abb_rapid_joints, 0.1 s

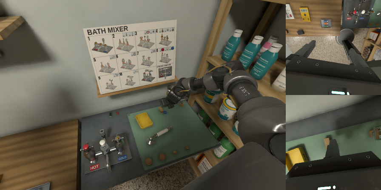R joints 76 47 -121 73 -28 -14 -53, 619 -471 51, 43 -7 -90, -17 -99 0, 0. L joints 152 36 -122 123 -72 45 146, 400 271 531, 0 0 -100, -39 -92 0, 110. Torso joints 925. Base. Head -27 43. Camera 124 -38 762, 65 -33 -69, -46 -89 0
T_ROB_R: MoveAbsJ [76.5,46.9,-121.4,72.7,-27.5,-13.8,-53.0], vmax, fine, tool0;
T_ROB_R: g_MoveTo 0.0;
T_ROB_L: MoveAbsJ [152.4,36.5,-122.2,122.5,-72.1,45.1,146.1], vmax, fine, tool0;
T_ROB_L: g_MoveTo 110.0;
Set_torso [925.2];
Set_base [0.0,0.0,0.0];
Set_head [-27.3,43.4];

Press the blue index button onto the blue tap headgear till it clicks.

T_ROB_R: MoveAbsJ [76.7,47.3,-121.5,73.2,-27.3,-13.7,-53.5], vmax, fine, tool0;
T_ROB_R: g_MoveTo 38.0;
T_ROB_L: MoveAbsJ [152.4,36.5,-122.1,122.6,-72.1,45.1,146.1], vmax, fine, tool0;
Set_base [0.2,0.0,0.0];
Set_head [-27.1,43.4];
